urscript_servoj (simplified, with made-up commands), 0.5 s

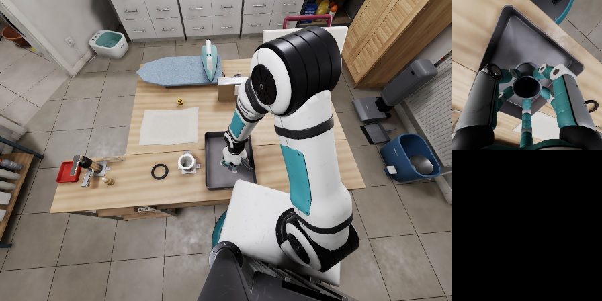R joints -45 37 131 -2 12 -43, 319 258 172, 0 -1 -100, 0 100 -1, 47, tips 0 -31 146, 30 -10 146, 19 26 146, -19 26 146, -30 -10 146. Torso joints 885. Base. Head 17 65. Camera -1 206 1008, 40 12 -91, 29 -96 0
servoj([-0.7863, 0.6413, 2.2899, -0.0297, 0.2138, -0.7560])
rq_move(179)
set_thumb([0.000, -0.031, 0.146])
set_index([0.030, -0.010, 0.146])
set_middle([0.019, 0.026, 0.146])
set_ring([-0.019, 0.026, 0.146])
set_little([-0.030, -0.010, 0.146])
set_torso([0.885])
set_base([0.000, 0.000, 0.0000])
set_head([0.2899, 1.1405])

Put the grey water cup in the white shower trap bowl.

servoj([-1.0117, 0.7394, 2.0322, 0.0022, 0.3701, -0.5611])
rq_move(202)
set_thumb([0.000, -0.019, 0.141])
set_index([0.013, -0.004, 0.139])
set_middle([0.008, 0.011, 0.139])
set_ring([-0.008, 0.011, 0.138])
set_little([-0.013, -0.004, 0.139])
set_base([0.000, 0.000, 0.0001])
